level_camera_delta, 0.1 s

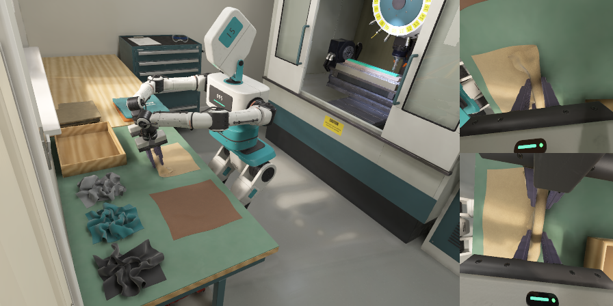R -311 816 1304, 28 95 -11, -87 21 -45, 27. L -270 816 1226, 12 97 22, -87 21 -45, 27. Base. Camera 837, 4 51 86, 100 -8 0

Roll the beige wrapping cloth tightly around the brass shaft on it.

R500500500500500501491 L500500500499501501490 B500500500
